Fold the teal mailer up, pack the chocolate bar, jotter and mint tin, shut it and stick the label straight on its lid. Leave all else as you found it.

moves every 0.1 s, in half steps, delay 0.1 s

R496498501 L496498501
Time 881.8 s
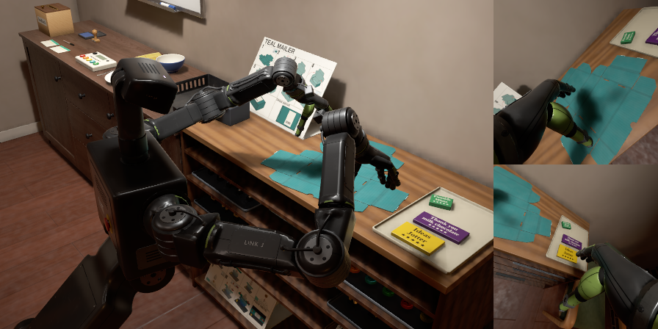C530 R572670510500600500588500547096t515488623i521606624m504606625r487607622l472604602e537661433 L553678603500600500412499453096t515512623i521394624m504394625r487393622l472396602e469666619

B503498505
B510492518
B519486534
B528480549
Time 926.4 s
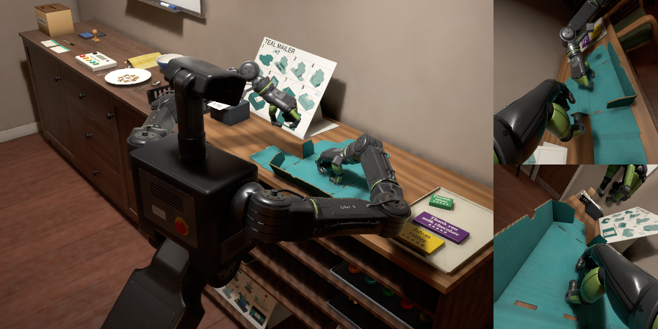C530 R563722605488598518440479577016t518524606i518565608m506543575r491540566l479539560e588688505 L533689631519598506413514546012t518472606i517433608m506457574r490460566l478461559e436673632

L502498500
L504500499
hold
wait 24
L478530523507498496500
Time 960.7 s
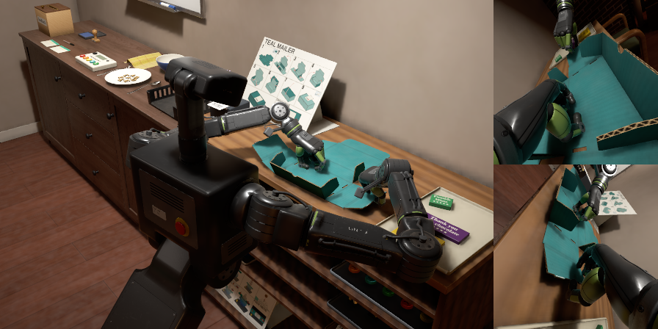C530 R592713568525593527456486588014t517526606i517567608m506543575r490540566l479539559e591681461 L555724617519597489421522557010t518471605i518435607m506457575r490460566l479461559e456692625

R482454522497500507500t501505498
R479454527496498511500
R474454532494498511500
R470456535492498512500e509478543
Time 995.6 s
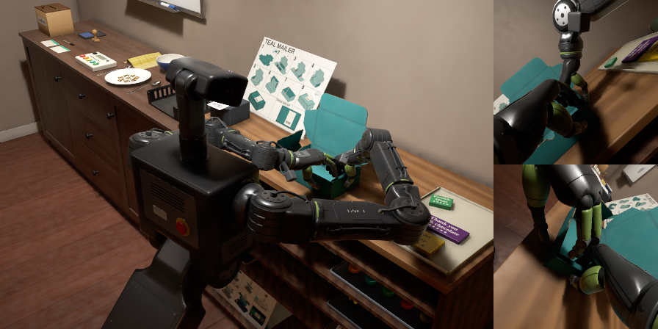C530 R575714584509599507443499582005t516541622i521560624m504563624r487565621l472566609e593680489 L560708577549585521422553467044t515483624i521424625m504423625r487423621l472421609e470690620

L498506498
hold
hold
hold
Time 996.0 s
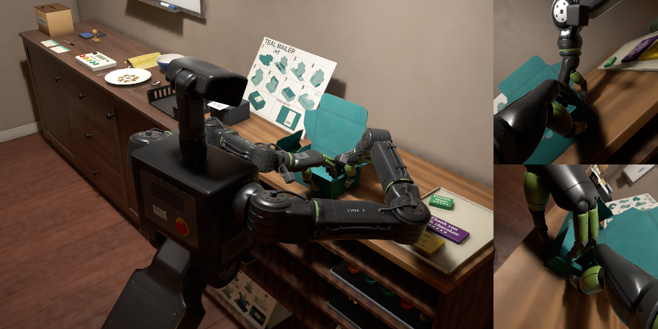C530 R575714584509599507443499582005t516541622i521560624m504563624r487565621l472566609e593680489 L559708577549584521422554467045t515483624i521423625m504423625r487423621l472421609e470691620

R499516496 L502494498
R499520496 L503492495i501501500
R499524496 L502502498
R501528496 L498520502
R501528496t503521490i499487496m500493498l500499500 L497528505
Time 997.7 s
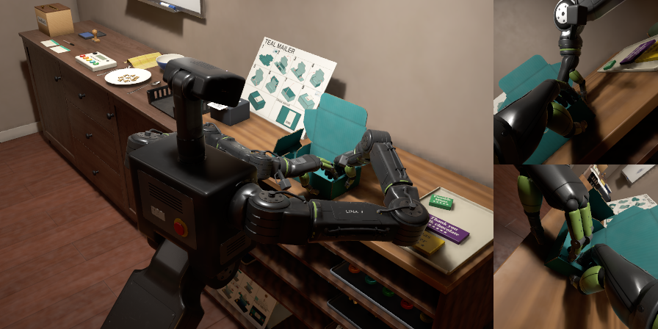C530 R575715584509599508443499582005t515542621i520560625m504563625r487566621l472567609e593681488 L559711576555581521425559469049t515483624i521414625m504423625r487423621l472421609e467695620

L501494516t500494500i500506501m500502500e509472504
L498454521497498517500t500493499i500505500l500501500e507448513
L490430531494502522500e494434520
L478432539492506528500t500495500i500502500m500502500e477430525
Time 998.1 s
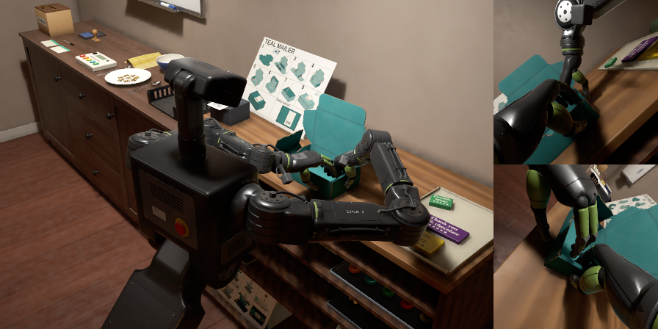C530 R575715584509599508443499582005t515542621i520560625m504563625r487566621l472567609e593680488 L558703580546587519420550468039t515477623i521419625m504425625r487425621l472422609e467686623

L473448548490508531500t500505501i500506500m500499500
L472460553489510533500i500505500m500499500l500501500
L471468557489512535500i500504500
L471470559490516533500t500501500m500501500
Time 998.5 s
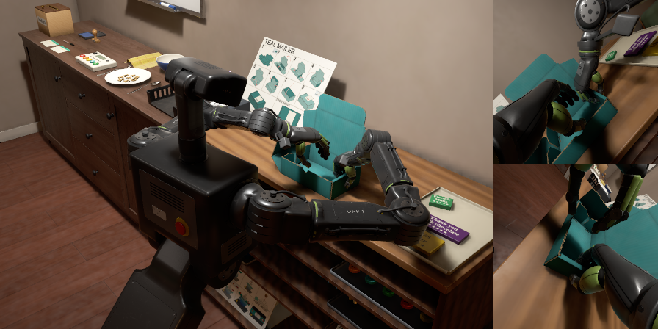C530 R575715584509599508443499582005t515542621i520560625m504563625r487566621l472567609e593681488 L552694589528595510409530470041t515480624i521424625m504425625r487425621l472422609e459674627

L466474564493522526500
L463480565496528521500
L461486565499532515500
L462492563502536508500
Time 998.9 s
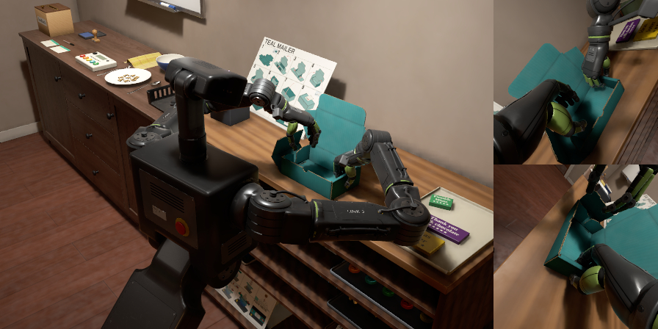C530 R575715584509599508443499582005t515542621i520560625m504563625r487566621l472567609e593681488 L543689603511599503402511487040t515481624i521425626m504426625r487425621l472423609e448671630

L462496561503536504500
L464496561502536502500
L464498561502536502500
L463498559502536500500
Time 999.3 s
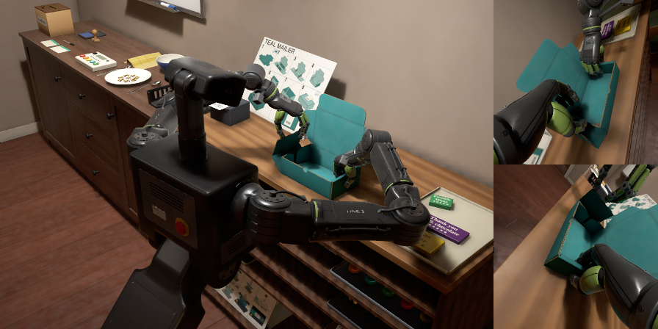C530 R575715584509599508443499582005t515542621i520560625m504563625r487566621l472567609e593681488 L534688617509600502401509514040t515481624i521426626m504426625r487425621l472423609e438674632

L465500558504536497500e476506501
L467502558501536494500e480510500
L469502558500536490500e484514499
L471506555500536490500e494514499
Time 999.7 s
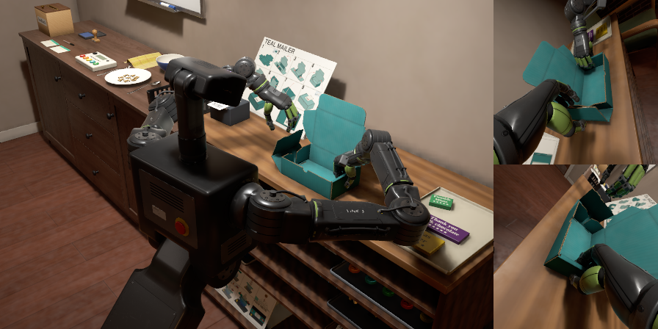C530 R575715584509599508443499582005t515542621i520560625m504563625r487566621l472567609e593681488 L526688632515599499411514543040t515481624i521426626m504426625r487425621l472423609e433676632

L472508553498534488500e498514498
L474516550495532487500e504514499
L478538543495528487500
L484560532495522487500
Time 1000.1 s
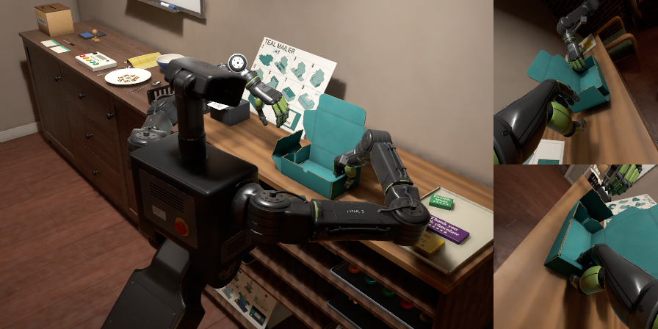C530 R575715584509599508443499582005t515542621i520560625m504563625r487566621l472567609e593680488 L520693642524597492426524563040t515481624i521426626m504426625r487425621l472423609e433680631

L492576518494512489500
L501576504492502491500
L519544484487500486500
L534506468484500481500
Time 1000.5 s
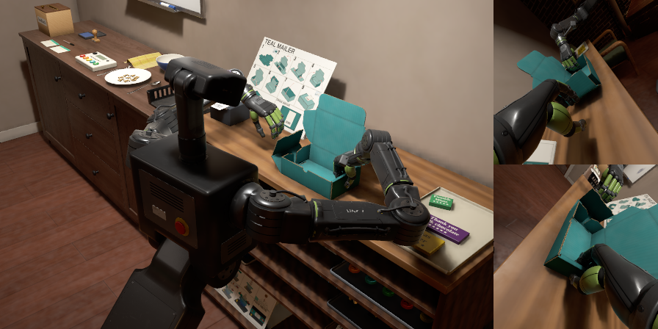C530 R575715584509599508443499582005t515542621i520560625m504563625r487566621l472567609e593680488 L520707643533593483432536564040t515481624i521426626m504426625r487425621l472423609e432690630

L541486463489500488500
L543482462e518498500
L541484463e519492502
L536486466
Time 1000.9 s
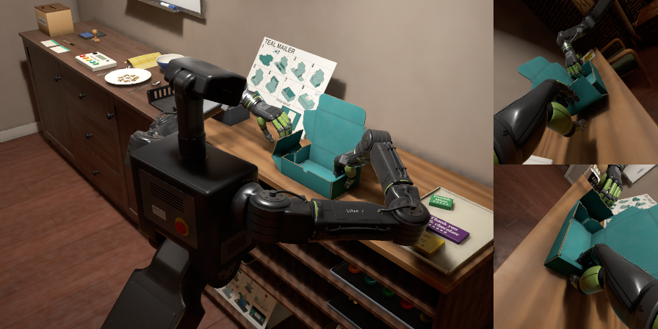C530 R575715584509599508443499582005t515542621i520560625m504563625r487566621l472567609e593680488 L529704636538590479434542562040t515481624i521426626m504426625r487425621l472423609e435691629

L534490468503500504500
L534492468508500509500
L536494466513500516500
L534496466518498519500
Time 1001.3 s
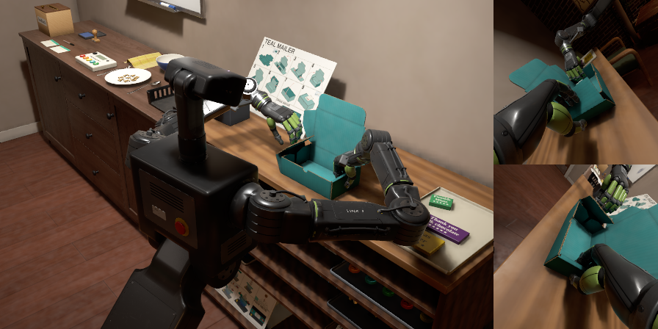C530 R575715584509599508443499582005t515542621i520560625m504563625r487566621l472567609e593680488 L536703629533593482432536564040t515481624i521426625m504426625r487425621l472423609e441689629

L532504467520498518500
L529514472518500519500r500501500l500501500
L524522477516500519500
L517526484516500517500i500501500r500502500l500502500
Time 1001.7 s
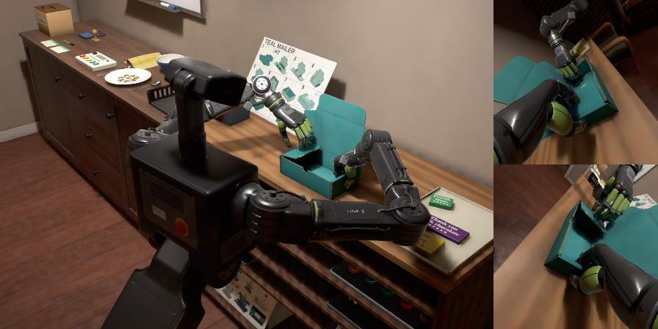C530 R575715584509599508443499582005t515542621i520560625m504563625r487566621l472567609e593680488 L542705622517598497428515567039t515481624i521426625m504426625r487425621l472423609e449684629

L510532490515500515500t500495500i500503500m500501500
L504536497513500514500t500490498i500505499m500503499r500503500l501503500e510494498
L498534502511500512500t501484497i500508498m500505499e506496499
L495530507510500510500t501490498i500504499m500503499r500505500l500505500e502498500
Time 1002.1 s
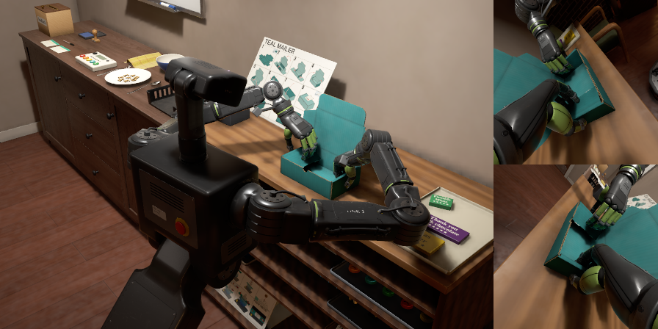C530 R575715584509599508443499582005t515542621i520560625m504563625r487566621l472567609e593680488 L543711621508599507427501568032t515476624i521430625m504428625r487428621l472426609e453682629

L492526510508500507500t501493499i500504500m500502500r500505500l500505500
L490518512503500504500t501494499i500504500m500502500r500505500l500505500
L490512512i500505499
L490506512498498498500t500495499i500505499m500503500r500501500l500503500
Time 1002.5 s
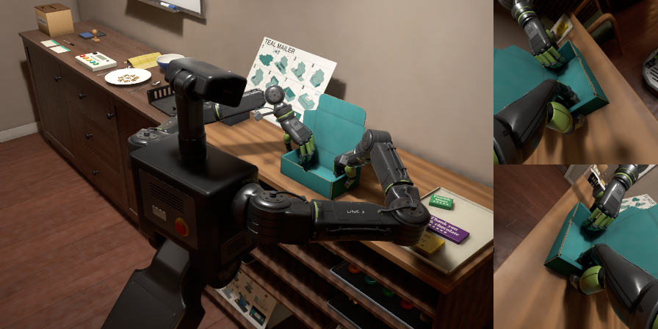C530 R575715584509599508443499582005t515542621i520560625m504563625r487566621l472567609e593681488 L541715623504599511427496568021t516468622i521433625m504431624r487433621l472432609e452682629

L490504512495488497500t500495499i500506499m500504500r500502500
L490502510495480495500t500495499i500507499
L491500508497484496500t501494499i499508499m500505499l500502500
L495500507t502493498i499509498m500507498r501505498l500501500
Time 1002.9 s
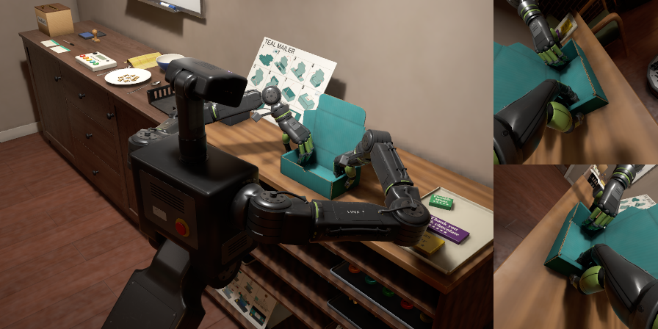C530 R575715584509599508443498582005t515542621i520560625m504563625r487566621l472567609e593681488 L541715623507599508422500562019t515466622i521433625m504431625r487430622l472433609e448684629

L498500509t502491498i499510498m500508498r501506498
Lt502490497i500510498l500502500
L494496509492496489500t503488496i500510497m500508497r500505499
L492494512483496479500t503487495i500511497
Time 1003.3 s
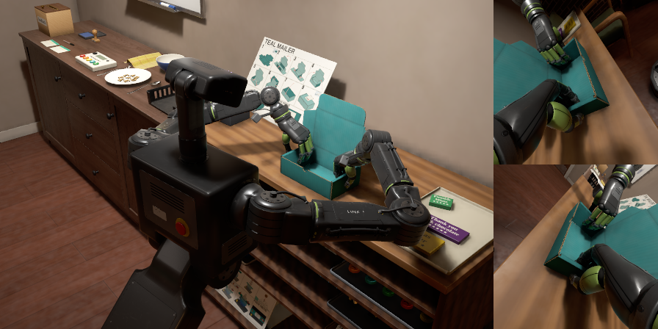C530 R575715584509599508443498582005t515542621i520560625m504563625r487566621l472567609e593681488 L541715623508599507421502561017t515466623i521435625m504432625r488431622l472434609e447685629

L490492512483498477500t503485495i499512497m501509497l500503499
L490492512486498481500t503485495r500506498
L494496509497496495500t503484494i499513496
L497498507508496509500t504483494i499514496m500510497
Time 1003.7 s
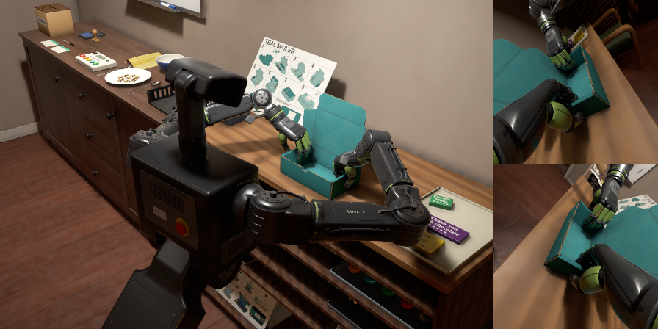C530 R575715584509599508443498582005t515542621i520560625m504563625r487566621l472567609e593681488 L541714623521598496422519560015t515464622i521435626m505433625r487431622l472432609e443689629

L499496506508496509500
Lt504480493i499515495
Lt504478491i499515494m500510496l500503500
L496496509502498500500t504477490i500516494m500511496
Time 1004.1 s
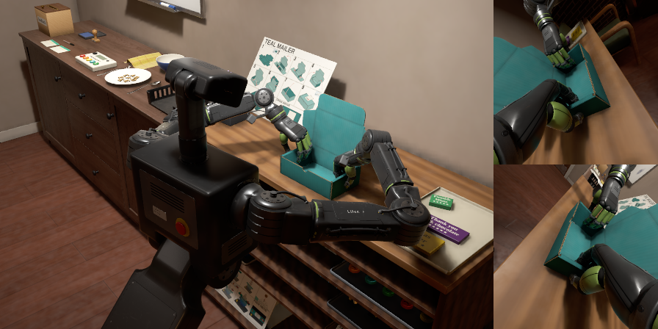C530 R575715584509599508443498582005t515542621i520560625m504563625r487566621l472567609e593681488 L541715623516599500421512561015t515465623i521436625m504433625r487432621l472433609e445688629

Lt505476490i500517494
L500500500500500500500
hold
hold
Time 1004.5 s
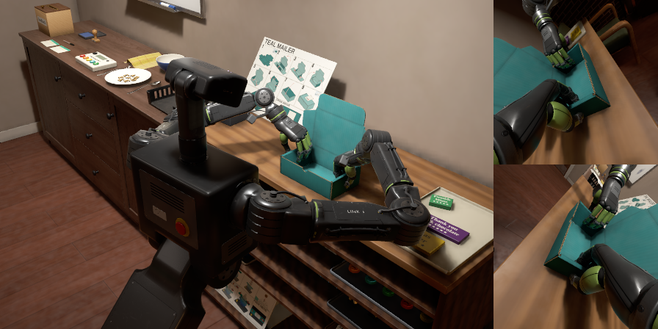C530 R575715584509599508443499582005t515542621i520560625m504563625r487566621l472567609e593681488 L541715623516599501422512562015t515465623i522437625m504434625r487433621l472434609e445688629

hold
L500500500500500500500
hold
hold
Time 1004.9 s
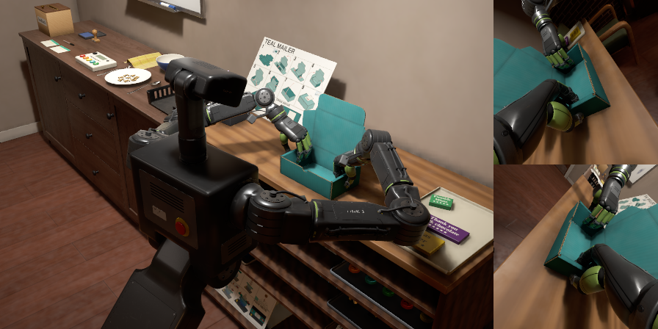C530 R575715584509599508443499582005t515542621i520560625m504563625r487566621l472567609e593681488 L541715623516599501423512562015t515465623i521437625m504434625r487433621l472434610e445688629

hold
Li498515495l500503500
Lt502488496i499507498m500505498r500502500l500501500
Lt500501500i501500500m500499500r500499500l500499500
Lt500502500i501498500m500498500r500498500l500497500
Lt500504500i501496500m500496500r500496500l500497500
Ll500497500
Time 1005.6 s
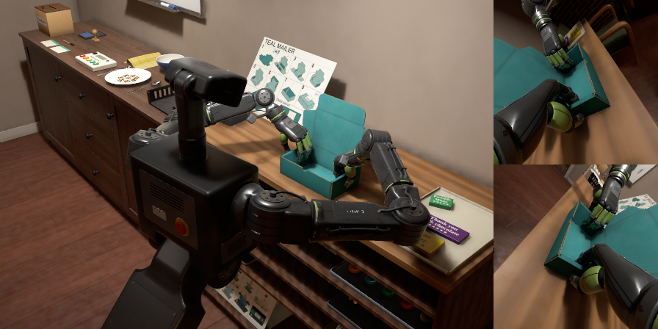C530 R575715584509599508443499582005t515542621i520560625m504563625r487566621l472567609e593681488 L541715623516599501422512562021t515468623i522433626m504431625r487430621l472432610e445688629

hold
hold
Ll500499500
L500500502503496505500
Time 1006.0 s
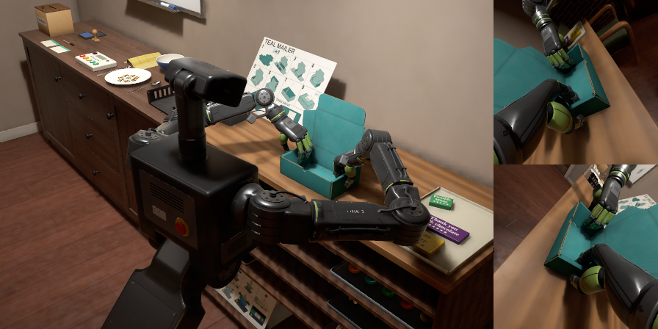C530 R575715584509599508443499582005t515542621i520560625m504563625r487566621l472567609e593681488 L541715623515599501422511561025t515470623i522431626m504429626r487428622l473430609e445688629

L500502502509494512500i499501499
L500504502513498516500
L504508497514500518500t500502501i499500500l500501500
L502508500t500499501i499499500l500505500
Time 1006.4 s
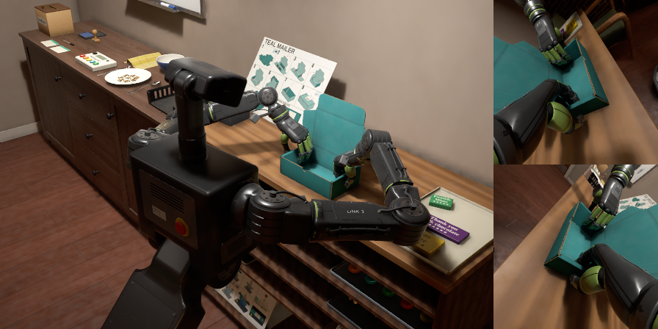C530 R575715584509599508443499582005t515542621i520560625m504563625r487566621l472567609e593681488 L541716623504599510421497561026t515471624i521431625m504429625r487428622l473430609e449684629

L497502507500500500500t500499501
L494498509497500495500t500497500i500499500l500506500
L494498509t500497500l500500499
Lt500497500r500501500l500501499
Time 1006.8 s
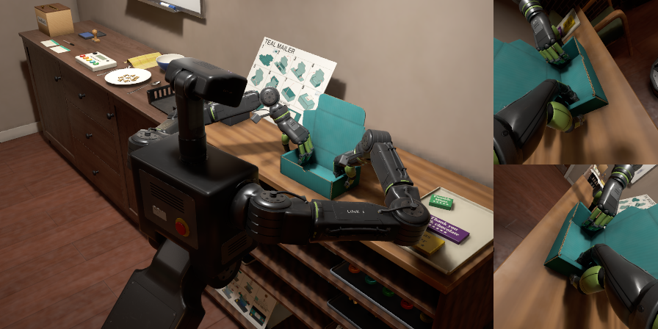C530 R575715584509599508443498582005t515542621i520560625m504563625r487566621l472567609e593681488 L540715624506599509421500561025t515469624i521429625m504427626r487427622l472431610e448685629

L499498506t500497500r500501500
L501496504494498493500t500497500i499500500m500502499l500501500
L497490505486498482500t500497500i499500500
L495488507481498477500t500497500i501500500
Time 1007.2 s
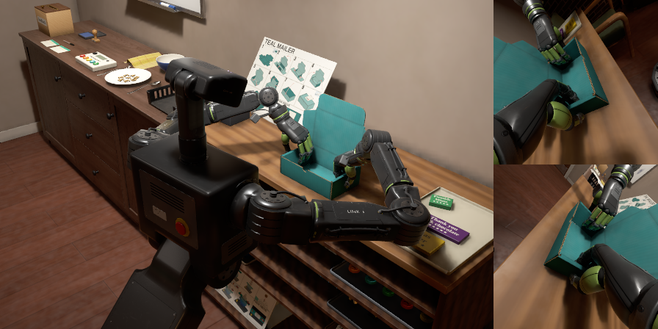C530 R575715584509599508443499582005t515542621i520560625m504563625r487566621l472567609e593681488 L540714624514599502421510561022t515465624i520429625m504428625r487427622l473430609e446687629

L495492507483498477500t500501500i501501500l499500500
L497496505494498489500t501490496i500507499m500504499r500503499l500501500
L502502500508500507500t502478491i499513497m500508498r500504499
L504502499511500514500t503474488i499515496m500509497r501505499
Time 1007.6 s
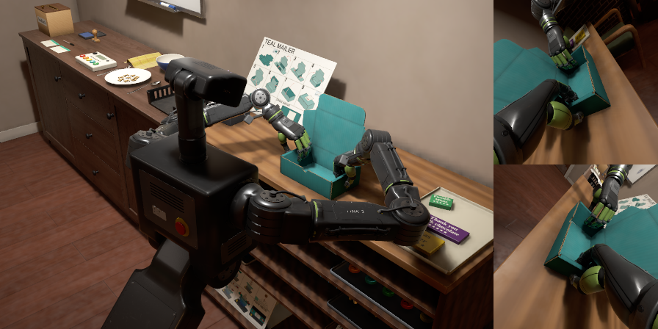C530 R575715584509599508443499582005t515542621i520560625m504563625r487566621l472567609e593681488 L540714624518598500422515560016t515462623i521432625m504429625r487427622l473429609e444689629

L502500500
Lm501508498l499502500
Lr500504499
Lt503477489
Lt501488496i500506499m500504499r500502500l500501500
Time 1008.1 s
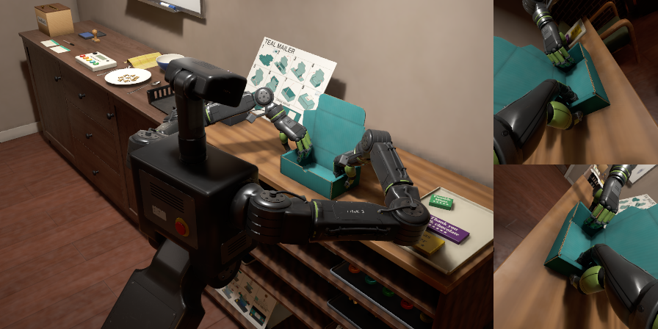C530 R575715584509599508443499582005t515542621i520560625m504563625r487566621l472567609e593681488 L540714624515599502421511561016t515462623i521432625m504430625r488428622l473430609e445688629

Lt500501500i500499500m499500500r500499500l500499500
Lt500502500i500498500m500497500r500497500l500497500
Lt500502500i500498500m500498500
hold
Ll500501500
L502502500503498505500l500502500
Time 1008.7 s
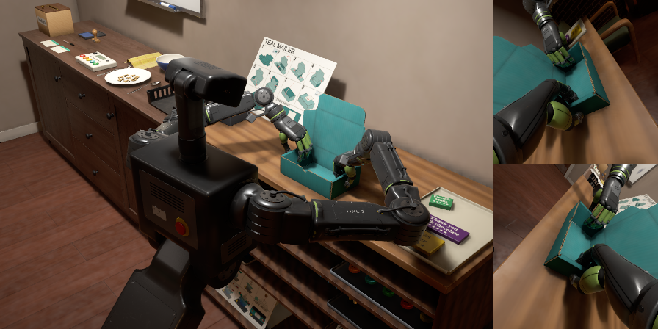C530 R575715584509599508443499582005t515542621i520560625m504563625r487566621l472567609e593681488 L540714624515599502421511560021t515464623i521430625m504427625r488425621l473427609e445688629

L504504497509498512500
L505508495512500516500
L503508493512500516500t500504501i500499500m500499500r500501500
Lt501498500i500503500m500502500r500508500
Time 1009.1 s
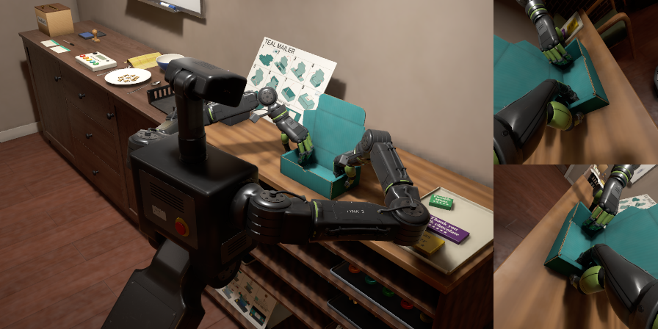C530 R575715584509599508443499582005t515542621i520560625m504563625r487566621l472567609e593681488 L541715624506599508420500560022t515465623i521429625m504427625r488425621l473429609e449685629

L498500502500500498500t502485495i500509498m500505499l500501500
L495498507497500495500t503474489i499515496m500508498r500504499
L494496509497500496500t503474488i499515496m500508498r500506498l500501500
L497496507i499516496m500509498l500502500
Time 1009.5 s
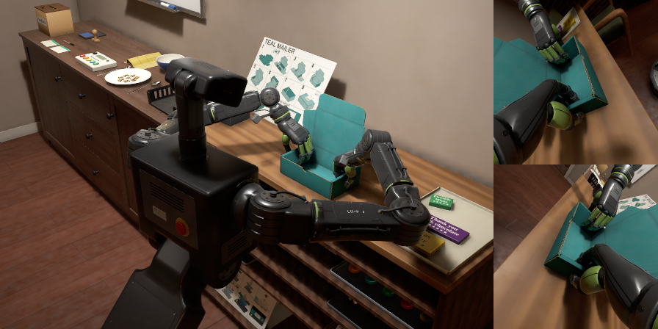C530 R575715584509599508443498582005t515542621i520560625m504563625r487566621l472567609e593681488 L540716624506599508421500561018t515462623i521431625m504427625r487427622l473429609e448685629

L501496504t503477489m500510497r501506499
L501494504494498493500e488498502
L497490505486498482500
L495488505483498477500
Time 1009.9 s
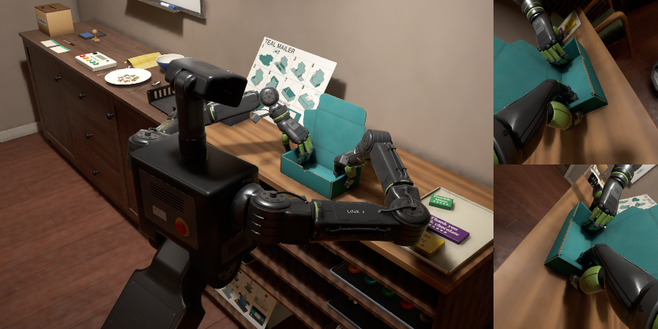C530 R575715584509599508443498582005t515542621i520560625m504563625r487566621l472567609e593681488 L540715624510599505421505561015t515461623i521433625m504429625r488428622l473429609e446686629

L497490505483498477500
L500496502492498489500t503479491m501506498r500506499
L504502499506498509500t502481492
L505500497511498514500t502482492m500504499
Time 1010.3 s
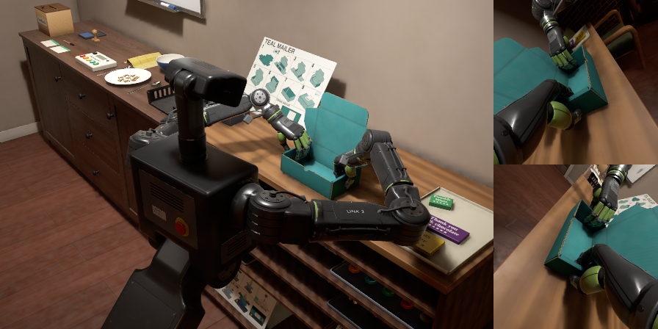C530 R575715584509599508443499582005t515542621i520560625m504563625r487566621l472567609e593681488 L540715625518598499421515560006t516457621i520439624m504434623r488431621l473427610e443688629

L505498497t502481491l500505499
hold
Ll499505499
Lt502480491
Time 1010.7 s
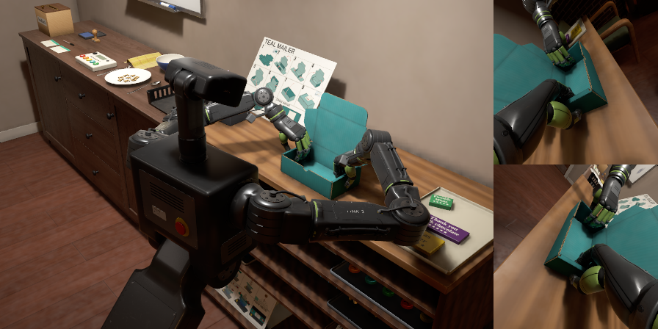C530 R575715584509599508443499582005t515542621i520560625m504563625r487566621l472567609e593681488 L540715625515599502421511560006t516457621i520439624m504435623r488432621l473429609e445687629

R496518499 L504502497503500504500l500505500
R491506506t503520491i500487495m500493497 L505504497508500511500m500504499r500503499
R489500506t501510496i500494498m500497499r500499500l500499500 L505506497508498511500l500505500
R491500504t500501499i500501500m500501500r500501500l500501500 L503508495506498509500
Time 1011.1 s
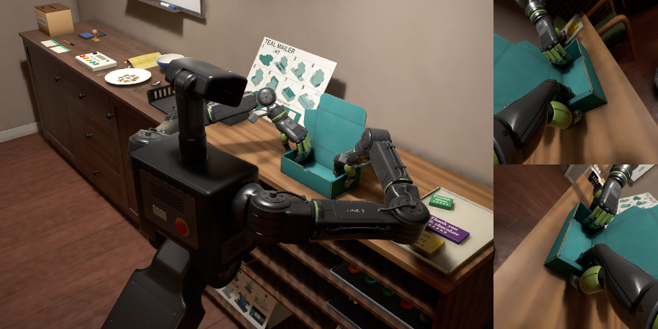C530 R575714585509599506444500583006t515540622i520560625m504562625r487565621l472566609e593680490 L540716625508599507421502561006t515458622i520440623m504436623r488433621l473431609e447686629

R490484502t500499499i500503500m500503500r500503500l500503500 L501506494505498505500t502478490l500504500
R492456502t500498499i500505500m500505500r500505500l500505500
R494434501t501491501i500508501m500507501r500507500l500507500
R494430501t501491502i500504501m500502501r500500501l500500501 Ll500504499
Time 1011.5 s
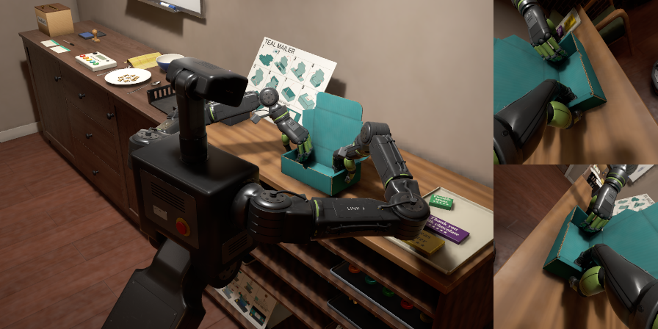C530 R574707585509599506444500583017t514534622i520565625m504567625r487570621l472572609e593677491 L540716625507599509420500561005t515457622i520439624m504435623r488433621l472433609e447685629

R488448500504508501500t501486502i500506500m500503500r500501501l500502500 Li500509498m501505499
R476474501513522503500t500492502i501501500m500499500r500498500l500499500 Lt502481491i500510497
R470490502517530505500t500495501i501504500m500503500r500502500l500503500 Li500512496
R468494503519532504500t500499500i500502500m500502500l500501500e503502473 Li500513496m500506498l501503500
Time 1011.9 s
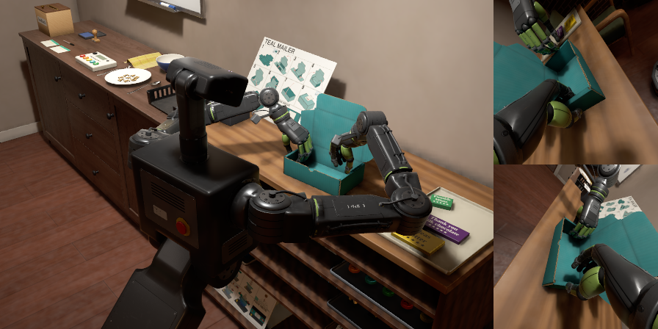C530 R570699586508599512456492589032t515522625i521569625m504569625r487570622l472573609e594675489 L541716625507599508420501560005t516456622i520437624m504435624r488433621l472434609e448685629

R466494503519532504500t500499500i500503500m500503500r500503500l500502500e502498479
R466494503520532506500t500500499i500501500m500501500r500501500
R466496503517532505500t500498500i500502500m500502500r500502500l500502500
R466494503517532505500t500499500i500501500r500501500
